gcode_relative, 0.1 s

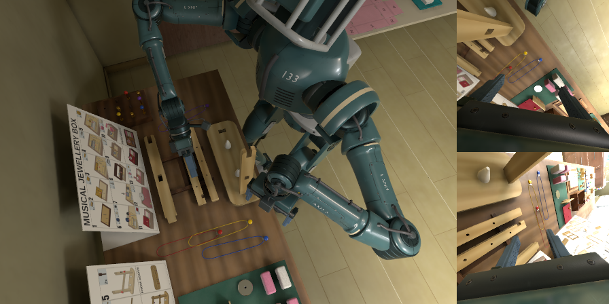R 436 29 148, 16 70 -69, 25 65 72, 54. L 336 282 244, 13 5 -99, -35 94 0, 110. Base. Camera 547 435 1097, -23 -38 -90, -84 54 -2

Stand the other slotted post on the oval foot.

T1 G91 G1 X11.2 Y-1.1 Z-2.4 A1.0 B4.6 C-4.8 S54.3
